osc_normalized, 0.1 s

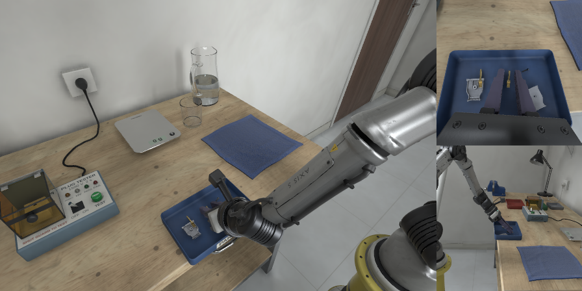R 361 251 19, 71 -9 -70, -12 -99 0, 20. Camera 67 448 516, 61 -47 -64, -61 -79 0

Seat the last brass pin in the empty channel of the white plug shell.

[0.000, 0.000, 0.004, 0.000, 0.000, 0.000, 1.00]
